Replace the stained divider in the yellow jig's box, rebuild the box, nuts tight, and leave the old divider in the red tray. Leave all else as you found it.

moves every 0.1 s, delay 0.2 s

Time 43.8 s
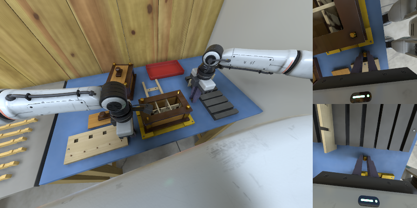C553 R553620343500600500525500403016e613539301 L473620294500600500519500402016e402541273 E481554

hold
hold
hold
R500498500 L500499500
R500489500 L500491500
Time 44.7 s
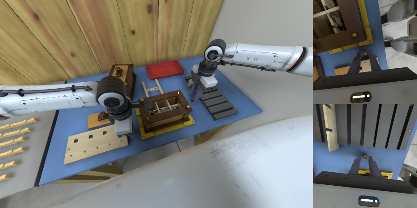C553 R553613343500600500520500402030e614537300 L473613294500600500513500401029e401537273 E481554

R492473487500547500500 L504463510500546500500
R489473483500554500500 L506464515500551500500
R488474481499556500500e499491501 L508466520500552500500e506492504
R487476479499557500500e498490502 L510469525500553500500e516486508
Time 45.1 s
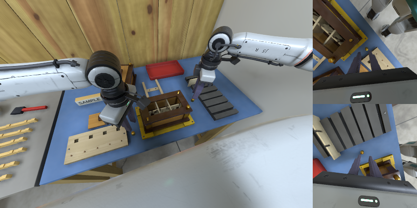C553 R549601337500600501448501414030e615535300 L475596299500600500444500417029e403530274 E481554

R486477477500557500500e497491502 L511473529500553501500e521484510
R486479476500557500500e497492503 L513478533501553500500
R486481476499557500500e496491504 L513484533501553500500
R484482476499556501500 L512494533501549500500
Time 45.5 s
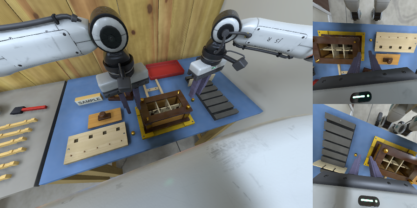C553 R544591328500600501404500472030e613530301 L479585310500600500404500472029e412524278 E481554

R484484475499555500500 L512504530501545500500
R485491475499553500500 L508516519500542500500
R486498477500551500500 L503524509501538500500
R490511484500549500500 L500524503501530499500
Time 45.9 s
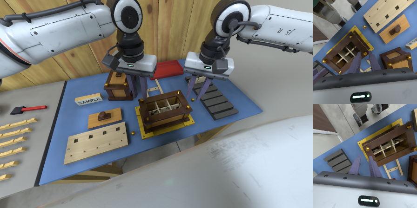C553 R537585317500600500414500551030e610527304 L484586322500600499408500539029e422527282 E481554

R495522493499547501500 L500518500501522499500
R499523498499538501500e502504499 L500510500501513500500
R501516500500527500470 L500504500500505500470
R500508500500515500500 L500500500
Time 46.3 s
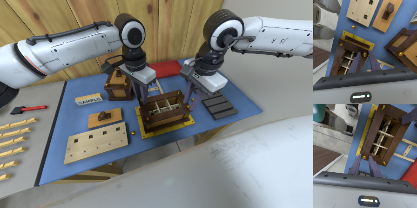C553 R534592313500600500464500593030e609528305 L484594323500600500427500568029e421532282 E481554

hold
hold
hold
hold
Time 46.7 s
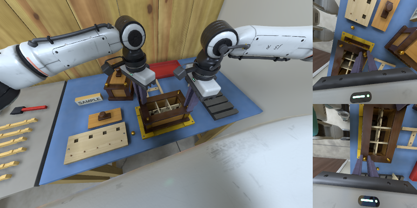C553 R534594313500600500476500597017e609528305 L484594323500600500427500569017e421532282 E481554

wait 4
R500500500500476500500 L501499500500476500500e499495499
R500500500500451500500 L501499500500451500500
R500500500500442500500 L501499500500442500500
R500500500500442500500e500500500 L500499500500442500500
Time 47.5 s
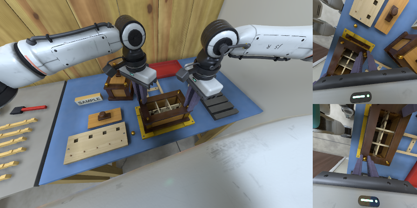C553 R534594313500600500435500576017e609529305 L484594323500600500404500529017e421530282 E481554

R500500500500441500500 L500499499500441500500
R500500500500441500500 L500500499500441500500e500496500
R500500500500442500500 L500500500500442500500
R500500500500442501500 L500500500499442500500
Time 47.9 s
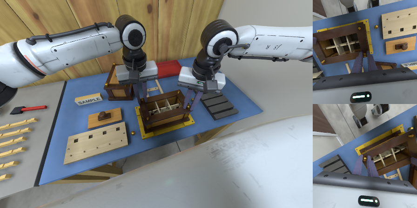C553 R534594313500600500401500510017e609530305 L484594323500600501411500455017e421530282 E481554

R500500500500441501500e501500499 L500500500499441500500e500498499
R500500500500441500500 L500500499500441500500
R499500500500442500500 L500500499500442500500
R499500500500442500500 L500500499499442499500e500497500
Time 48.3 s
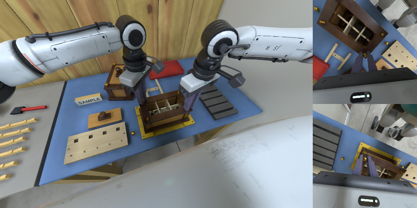C553 R534594313500600500429500430017e609530305 L484594323500600501478500402017e421529282 E481554

R500500500500441500500 L500500500499441499500
R500500500500441501500e503500498 L501499499499441500500
R500500500500442501500 L501499499499442500500
R500500500500442500500 L501499499500442500500
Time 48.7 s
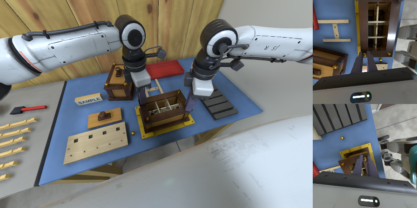C553 R534594313500600500519500402017e609531305 L484594323500600500569500428017e421528282 E481554

R499500500500441500500 L500499500500442499500e500497500
R500500500500441500500 L500500500500442499500
R500500500500442501500e500500499 L500500500499441499500
R500500500500442501500 L501499500500441499500
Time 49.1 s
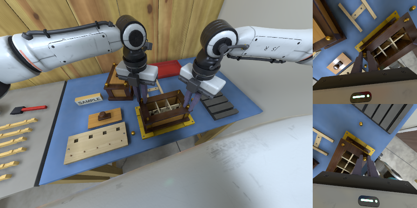C553 R534594313500600500582500442017e609532305 L484594323500600501600500495017e421527282 E481554

R500500500500442500500 L501499500500441500500e500495499
R499500500500441500500 L501499500500442499500
R500500500500441500500e500499500 L500499500500442499500
R500500500500442500500 L500499500500442499500
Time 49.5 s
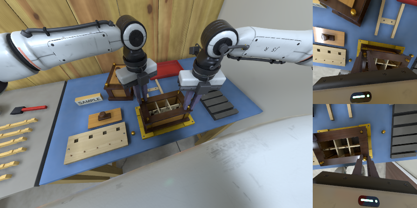C553 R534594313500600500597500526017e609532305 L484594323499600500567500574017e422525282 E481554

R500500500500442500500 L500499500500441500500e500494499
R500500500500445500510 L501499500500445500510
R500500500500466501500 L501500500500466500500
R500500500500488500500 L500500500500488499500
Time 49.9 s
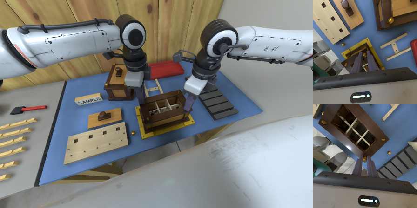C553 R534594313500600500538500592017e609532305 L484594323500600500482500598017e422524282 E481554

hold
L499500500500500500500
hold
hold
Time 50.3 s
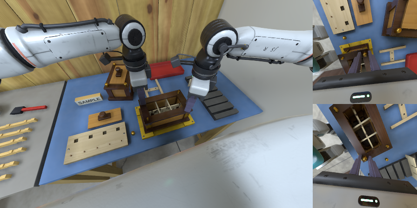C553 R534594313500600500534500594027e609533305 L484594323500600500478500598027e422524281 E481554

hold
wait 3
R500500500500525500500 L499501500500525500500
R500500500500550500500e501497499 L499501500500550500500e499502500
R500500500500559500500 L500500500500559500500
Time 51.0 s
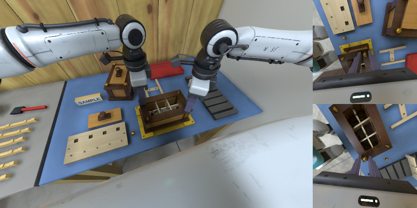C553 R534594313500600500548500588027e609533305 L484594323500600500492500600027e421524282 E481554

R500500500500559500500 L500499500500560500500
R500500500500560500500 L500500500500560500500
R500500500500560500500e501497499 L500500500500560500500e499503500
R500500500500560500500 L500500500500560500500
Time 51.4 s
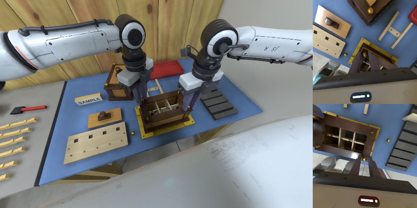C553 R534594313500600500598500518027e609532305 L484594323500600500573500569027e421526282 E481554

R500500500500560500500 L500500500500560500500
R500500500500560500500 L500501500500560500500e500501500
R500500500500560500500 L500500500500560500500
R500500499500560500500e501495499 L500499500500560500500
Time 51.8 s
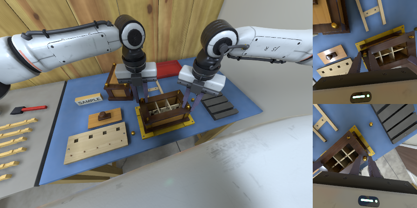C553 R534594313500600500568500426027e609531305 L484594323500600500597500475027e421527282 E481554

R500500500500560500500 L500500500500560500500
R500499500500560500500 L500501500501560500500e501501501
R499500500500560500500 L500500500501560500500
R500500500500560500500 L500500500500560500500
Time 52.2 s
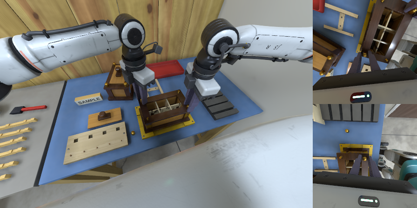C553 R534594313500600500485500401027e609530305 L484594323500600500540500409027e421529282 E481554

R500500500500560500500 L500500500500560500500
R500500500500560500500 L500500500500560500500e500501500
R500500500500560500500 L500500500501560500500
R500500500500560500500 L500500500501560500500
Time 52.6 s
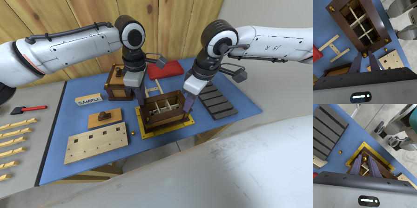C553 R534594313500600500413500451027e609530305 L484594323500600500454500411027e421530282 E481554

R500500500500560500500e499495500 L500500500500560500500e500500499
R500500500500560500500 L500500500500560500500
R500500500500556500473 L500500500500556500473
R500500500500535500500 L500500500500535500500
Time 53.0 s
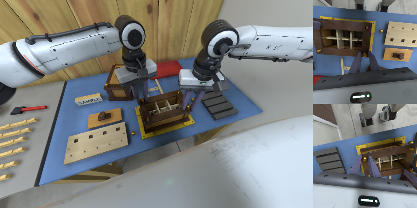C553 R534594313500600500407500537027e609529305 L484594323500600500402500481027e421530282 E481554

hold
L500500500500502500500
R500500500500500499500
hold
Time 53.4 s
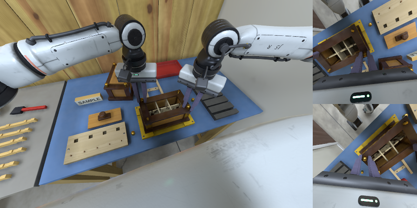C553 R534594313500600500416500555017e609529305 L484594323500600500400500501017e421531282 E481554

R500500500500496500500 L500500500500495500500
R501500500500475500500 L500500500500475500500e500497500
R500500500500453500500 L500500500500453500500
R500500500500442500500 L500500500500442500500
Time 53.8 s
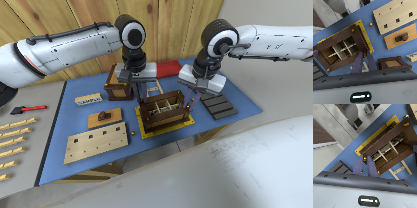C553 R534594313500600500409500541017e609529305 L484594323500600500401500486017e421531282 E481554

R500500500500440500500 L500500500500440500500e500498500
R500500500500440500500 L500500500500440500500
R500500500501440500500 L500500500500440500500e499496499
R500500500501440500500e499500500 L500500500500440500500
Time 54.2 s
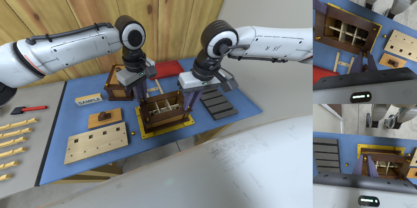C553 R534594313500600500416500446017e609531305 L484594323500600500458500409017e421530282 E481554

R500500501500440500500 L500500500500440500500
R500500501500440500500 L500500500500440500500
R500500501500440500500e501501500 L500500500500440500500
R500500500501440500500 L500500500500440500500
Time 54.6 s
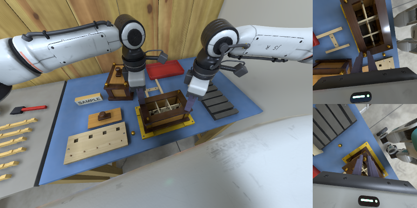C553 R534594313500600499478500402017e609531305 L484594323500600500534500406017e421529282 E481554

R500500500501440500500 L500500500500440500500e501495500
R500500500500440500500 L500500500499440500500
R499500501500440500500e501499500 L500500500499440500500
R499500500500440501500 L500500500500440500500
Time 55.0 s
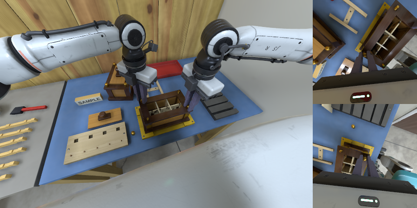C553 R534594313500600500563500422017e609531305 L484594323500600500595500468017e421527282 E481554

R499500500500440501500 L500500500500440500500e499496499
R500500500500440500500 L500500500500440500500
R499500500500440500500 L500500500500440500500
R500500500500440501500e501500499 L500500500500440500500e500495499
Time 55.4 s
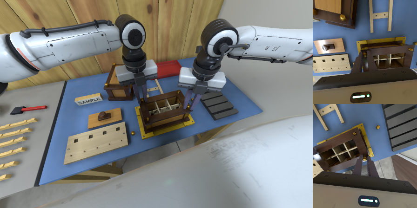C553 R534594313501600500599499512017e609532305 L484594323500600500577500564017e421526282 E481554

R500500500500440501500 L500500500500440500500
R500500500500440501500 L500500500500440500500
R499500500500444500510 L500500500500444500510e500495499
R499500500500465500500 L500500500500465500500
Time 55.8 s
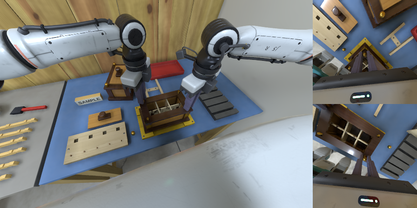C553 R534594313500600500562500579017e609532305 L484594323500600500510500600017e421525282 E481554

R499500500500487500500 L500500500500487500500
R500500500
hold
hold
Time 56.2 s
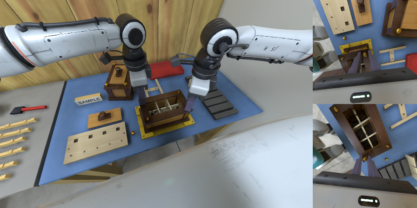C553 R534593313501600500534500594027e608532306 L484593323500600500478500597027e422523281 E481554

hold
hold
R500500500500525500500e502496499 L500500500500525500500
R500500500500550500500 L500500500500550500500
R500500500500559500500 L500500500500559500500
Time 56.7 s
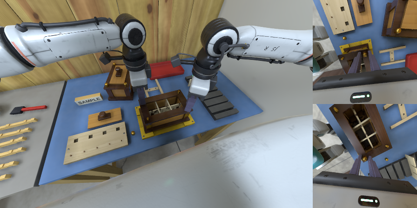C553 R534593313500600500538500592027e609532305 L484593323500600500482500598027e422524282 E481554

R500500500500560500500 L500500500500560500500e499504500
R500500500500560500500 L500500500500560500500
R500500500500560500500e502497499 L500500500500560500500
R499500500500560500500 L500500500500560500500
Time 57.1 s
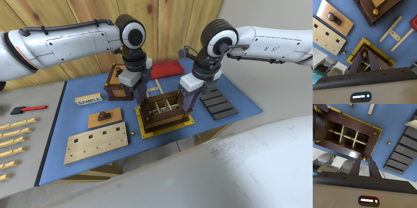C553 R534594313500600500596500529027e609532305 L484593323500600500565500576027e421526282 E481554

R500500500500560500500 L500500500500560500500e500501500
R500500500500560500500 L500500500500560500500
R500500500500560500500 L500500500500560500500
R500500500500560500500e501497499 L500500500500560500500e499503500
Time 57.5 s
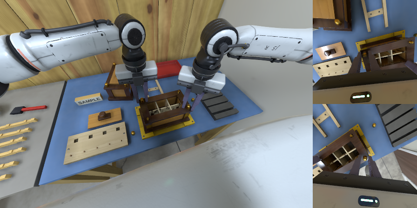C553 R534593313500600500576500434027e609531305 L484593323500600500599500486027e421527282 E481554

R500500500500560500500 L499500500500560500500
R500499500500560500500 L500500500500560500500
R500500500500560500500 L500501500500560500500e502501501
R500500500500560500500 L500500500501560500500
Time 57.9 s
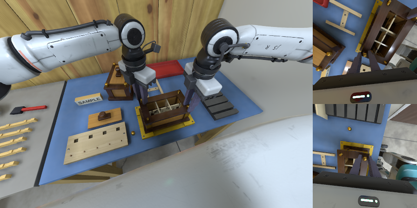C553 R534594313500600500507500400027e609531305 L484593323500600500560499420027e421529282 E481554

R500500500500560500500e501496499 L500500500501560500500
R500500500500560500500 L500500500500560500500
R500500500501560500500 L500500500500560500500e500501500
R500500500500560500500 L500500500500560500500
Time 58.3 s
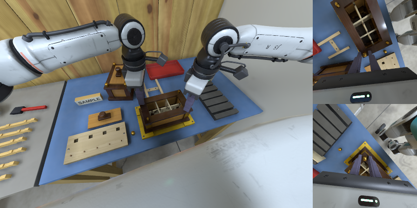C553 R534593313500600500426500432027e609529305 L484593323500600500474500403027e421530282 E481554

R500500500500560500500 L500500500501560500500
R500500500500560500500 L500500500501560500500e500499500
R500500500500555500473e499497500 L500500500500556500473
R500500500500535500500 L500500500500535500500
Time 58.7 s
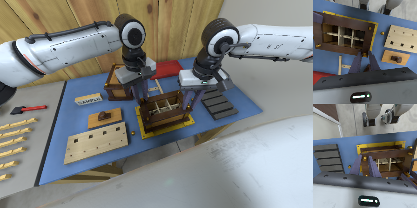C553 R534593313500600500401500516027e609530305 L484594323500600500408500460027e421530282 E481554

R500500500500513500500 L500500500
hold
R500500500 L500500500500500500500
hold
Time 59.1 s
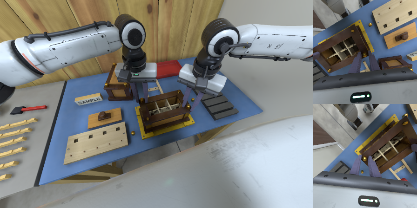C553 R534594313500600500417500555027e609529305 L484594323500600500400500501017e421530282 E481554

hold
hold
R500500500500496500500 L500500500500496500500
R500500500500475500500 L500500500500475500500
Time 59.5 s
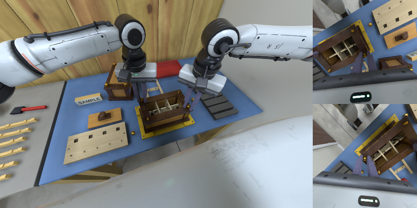C553 R534594313500600500417500555017e609529305 L484594323500600500400500501017e421530282 E481554

R500500500500453500500 L500500500500453500500
R500500500500442500500e500501500 L500500500500442500500
R500500500500440500500 L500500500500440500500
R500500500500440500500 L500500500500440500500e500498500
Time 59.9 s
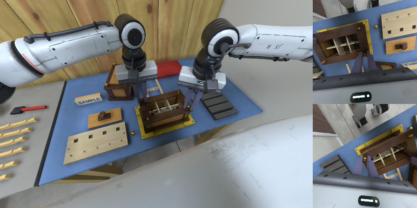C553 R534594313500600500400500500017e609530305 L484594323500600500416500446017e421530282 E481554

R500500500500440500500 L500500500500440500500
R500500500500440500500 L500500500499440500500e501497500
R500500500500440500500e500500500 L500500500499440500500
R500500500500440500500 L500500500500440500500
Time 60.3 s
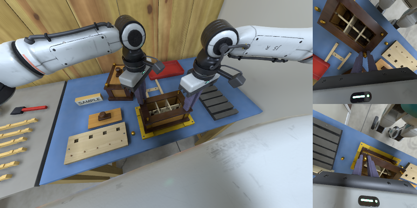C553 R534594313500600500438500422017e609531305 L484594323500600500490500400017e421530282 E481554

R500500500500440500500 L500500500500440500500e499496499
R500500500500440500500 L500500500500440500500
R500500500500440500500e500500500 L500500500499440500500
R500500500500440501500 L500500500500440500500
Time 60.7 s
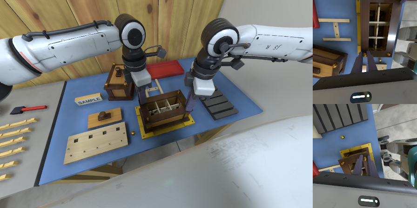C553 R534593313500600500523500403017e609531305 L484593323500600500572500430017e421528282 E481554

R499500500500440501500 L500500499500440500500
R499500500500440500500 L500500499500440500500e499495499
R499500500500440500500 L500500500500440499500
R500500500500440501500e502499498 L500500500500440499500
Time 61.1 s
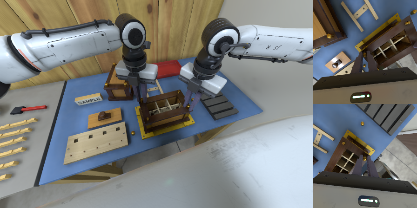C553 R534593313500600500585500447017e609531305 L484593323500600501600500502017e421527282 E481554

R500500500500440501500 L500500500499440500500
R499500500500440500500 L500500500499440500500e502494500
R499500500500440500500 L500500500500440500500
R500500500500440501500 L500500499500440500500
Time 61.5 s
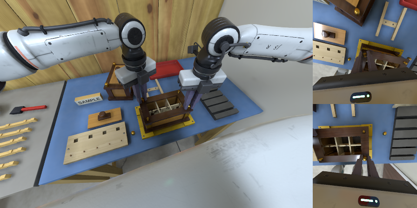C553 R534593313500600500590500544017e609531305 L484593323500600500552500586017e422525282 E481554

R500500500500444501510 L500500500500444500510
R500500500500465500500 L500500500500465500500
R499500500500487500500 L500500500500487500500
hold
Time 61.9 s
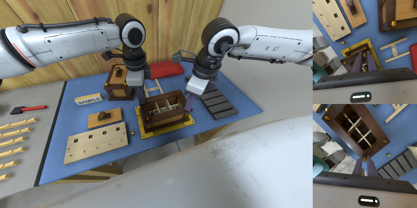C553 R534593313500600500539500592017e609533305 L484593323500600500483500598017e421524282 E481554

hold
hold
hold
hold
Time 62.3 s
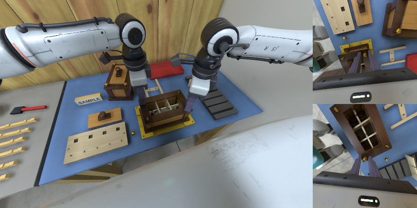C553 R534593313500600500534500594027e609533305 L484593323500600500478500598027e422524282 E481554

R501500500500525500500e501496499 L500500500500525500500e499497499
R500500500500550500500 L500500500500550500500
R500500500500559500500 L500499500500559500500
R500500500500560500500 L500500500500560500500
R500500500500560500500e501497499 L500500500500560500500e499503500
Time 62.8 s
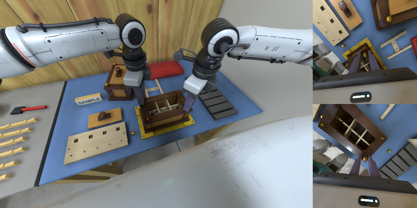C553 R534593313500600500587500550027e609532305 L484593323500600500546500589027e421525282 E481554

R500500500500560500500 L500500500500560500500
R500499500500560500500 L500500500500560500500
R500500500500560500500 L500500500500560500500e501503501
R500500500500560500500 L500500500500560500500
